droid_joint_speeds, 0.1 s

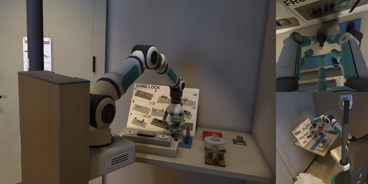R joints -13 54 65 0 61 140, 724 153 57, 0 0 -100, -61 -80 0, 45, tips 0 -31 147, 29 -10 147, 18 25 146, -18 25 147, -29 -9 146. Torso joints 709. Base. Camera -437 -701 528, 70 69 -19, 71 -70 5

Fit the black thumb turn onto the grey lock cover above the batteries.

[-0.01, 0.10, -0.01, 0.00, -0.08, 0.06, 0.71, 0.000, 0.000, 0.000, 0.000, 0.000, 0.000, 0.000, 0.000, 0.000, 0.000, 0.000, 0.000, 0.000, 0.000, 0.000, 0.001, 0.000, 0.000, 0.00]
